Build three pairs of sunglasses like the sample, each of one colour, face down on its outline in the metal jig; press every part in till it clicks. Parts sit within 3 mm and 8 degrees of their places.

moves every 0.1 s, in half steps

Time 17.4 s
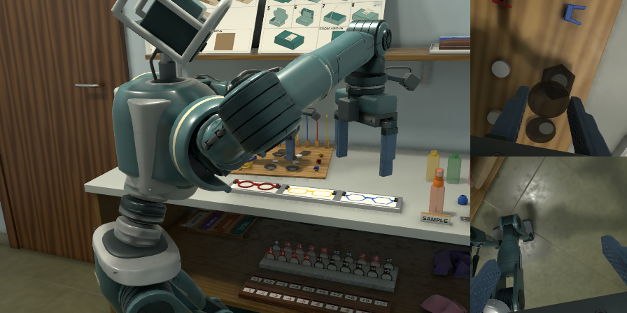C518 R554574452500600500543501410110e508534394 L538631631499600500473500404042e465570639

L451500408498508501500
L448502407499508503500
L448504407499508503500
L448508407500508500500
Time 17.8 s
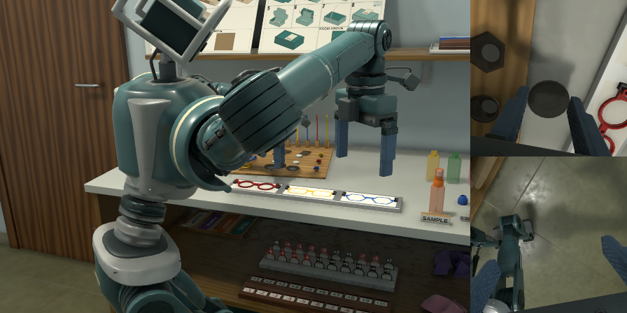C518 R554574452500600500543501410110e508534394 L527631611499600500467500406042e459570641

L452510410500508500500
L455514417498506501500
L461516428498506501500
L470514446498506501500e510500497
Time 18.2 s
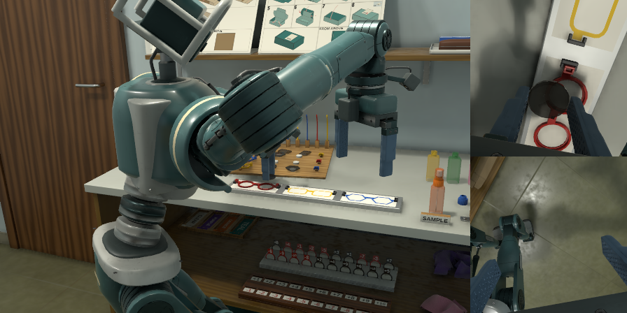C518 R554574452500600500543501410110e508534394 L518634595499600500462500407042e459572641

L481510463e512500496
L491506482
L497502495
hold
hold
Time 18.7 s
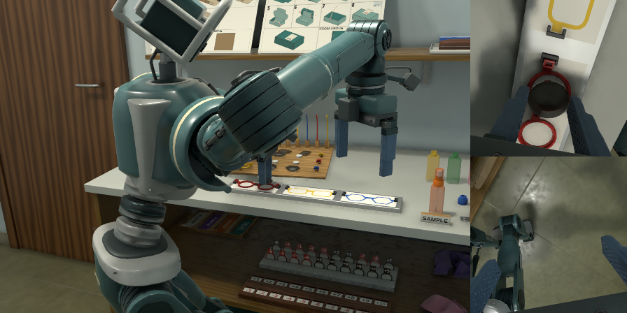C518 R554574452500600500543501410110e508535394 L516634591499600500462499408042e460572641

L500508500
L500514500
L502516499
L502512499
